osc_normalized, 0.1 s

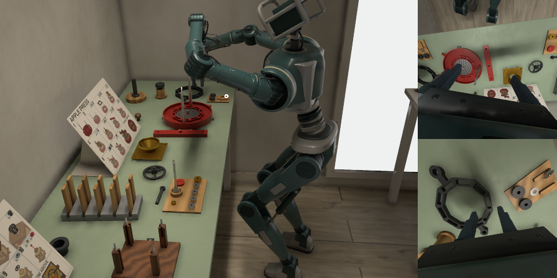R 625 -243 77, 0 -1 -100, -100 10 0, 44. L 398 152 331, 0 0 -100, 0 100 0, 110. Base. Camera -407 1638 973, 40 -77 -51, -90 -44 -4

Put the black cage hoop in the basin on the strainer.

[0.000, 0.000, -0.013, 0.000, 0.000, 0.000, 0.19, 0.000, 0.000, 0.000, 0.000, 0.000, 0.000, -1.00, 0.000, 0.000, 0.000]
